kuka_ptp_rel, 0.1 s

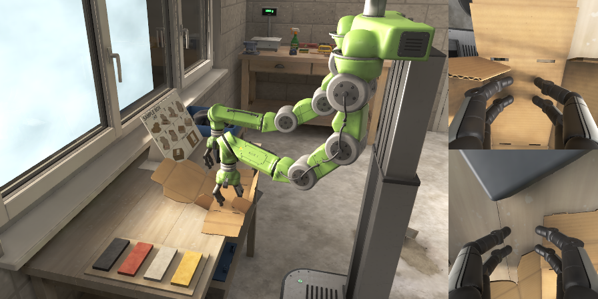R joints 3 18 27 50 43 -117 -142, 581 -210 29, 0 7 -100, -100 3 0, 40, tips 18 -28 146, 18 28 147, -18 27 147, -18 -28 146. L joints -20 -3 32 72 45 -126 -112, 464 54 17, 0 0 -100, 100 6 0, 33, tips 18 25 146, 18 -24 146, -18 -24 146, -18 24 146. Torso joints 718. Base. Camera 190 1238 822, 22 -88 -43, -97 -24 0

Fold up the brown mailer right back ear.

R: PTP_REL {A1 0.00, A2 0.17, A3 -0.59, A4 -0.25, A5 -0.55, A6 1.03, A7 -0.59}
L: PTP_REL {A1 0.03, A2 -0.14, A3 0.22, A4 0.14, A5 0.17, A6 -0.29, A7 0.14}
L: GRIP(37.7)
L: SET_middle({middle_x 0.0, middle_y -0.8, middle_z 1.0})
